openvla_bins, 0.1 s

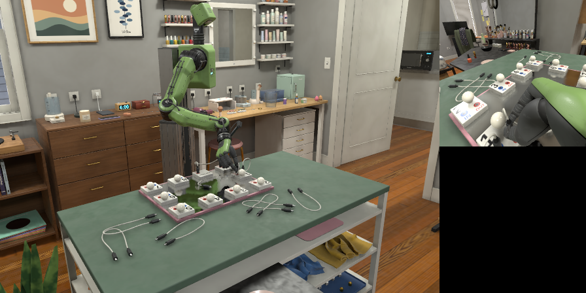R 69 92 1473, 51 85 -9, -52 22 -82, 1, tips 15 34 124, 16 56 125, 6 43 73, -10 41 65. Base. Camera 1415, -2 -96 -29

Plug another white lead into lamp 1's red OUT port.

128 128 128 128 128 128 1 128 129 128 128 128 128 128 128 127 128 128 127 128 128 128
